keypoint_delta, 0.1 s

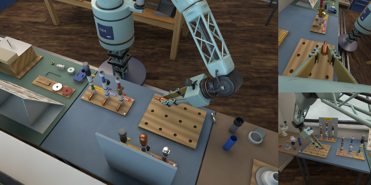R 127 875 611, -60 74 29, 37 -6 93, 28. Base. Camera 977, -2 80 60, 100 2 0

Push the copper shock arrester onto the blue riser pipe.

R454445496546516547523512495 B500500500
